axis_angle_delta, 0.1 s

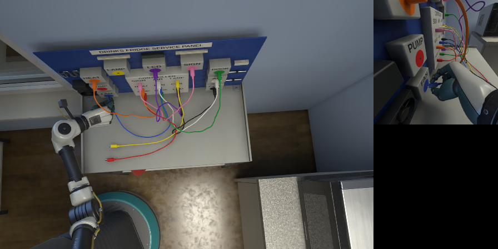R 548 -396 91, 56 -38 -74, -41 -90 16, 0, tips 13 38 123, 25 56 125, 7 45 63, -10 43 56, -22 42 51. Base. Camera 142 -557 1270, 16 -7 -98, -41 -91 0

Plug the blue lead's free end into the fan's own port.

position: 0.3 0.1 -0.2; rotation: 0.81 0.56 0.16 0.1; thumb: 0.8 1.6 -0.7; index: -0.4 -2.1 -1.0; middle: 0.0 0.0 0.0; ring: 0.0 0.0 0.0; little: 0.0 0.0 0.0
base: 0.0 0.0 0.0
